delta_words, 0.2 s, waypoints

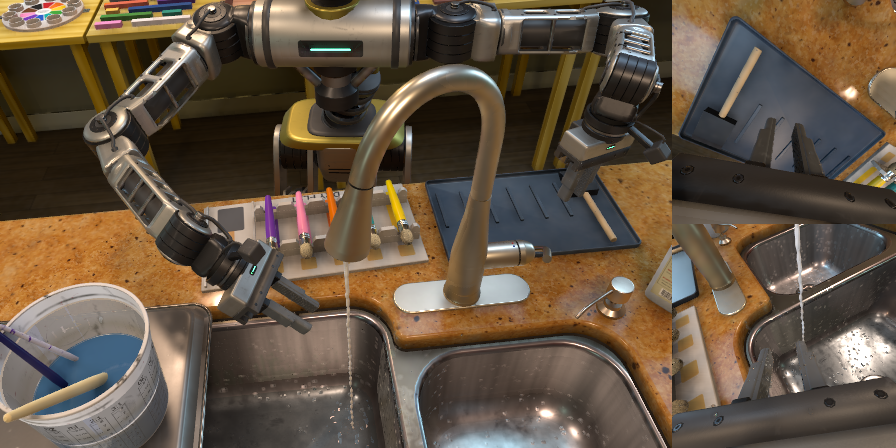R -71 674 485, 77 60 -21, -24 -2 -97, 30. L 370 628 691, -12 99 -1, -88 -11 -46, 21. Base. Camera 1626, -3 71 71, 100 4 0

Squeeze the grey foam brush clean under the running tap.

R down 1 near 1 tipaway 0 L right 68 down 23 near 4 tipnear 3 cw 22 tipleft 1 B500500500
